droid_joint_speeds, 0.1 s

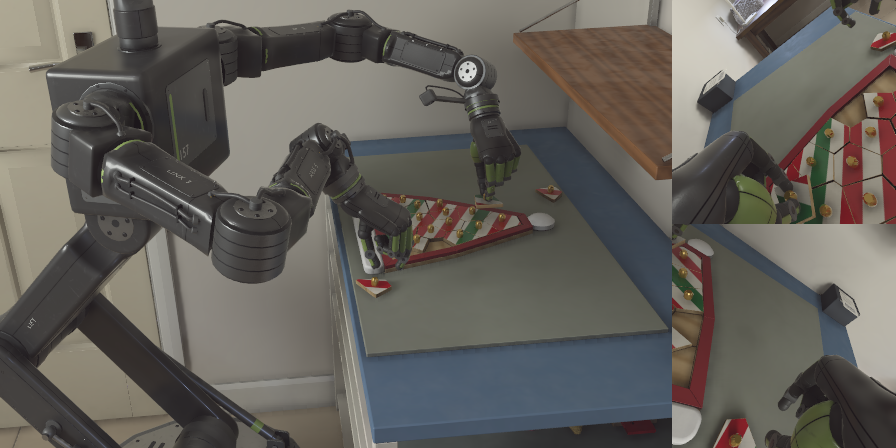R joints 77 26 -89 121 41 -91 89, 426 -23 74, 0 0 -100, 100 8 0, 12, tips 15 28 124, 15 66 126, 7 43 74, -10 40 66, -21 39 59. L joints 84 56 -91 80 113 -54 -46, 548 274 74, 0 0 -100, -50 87 0, 1, tips 15 -36 124, 16 -58 125, 7 -45 62, -10 -42 56, -22 -42 51. Torso joints 352. Base. Camera 713 -1231 757, -26 86 -44, 96 27 -4

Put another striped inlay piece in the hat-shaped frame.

[-0.06, -0.19, 0.01, -0.02, -0.02, -0.39, 0.45, 0.88, 0.000, 0.000, 0.000, 0.000, 0.000, 0.000, 0.000, 0.000, 0.000, 0.000, 0.000, 0.000, 0.000, 0.000, 0.000, -0.12, -0.02, 0.21, 0.10, 0.30, -0.78, -1.19, 1.00, 0.000, 0.000, 0.000, 0.000, 0.000, 0.000, 0.000, 0.000, 0.000, 0.000, 0.000, 0.000, 0.000, 0.000, 0.000, -0.001, 0.000, 0.000, 0.00]
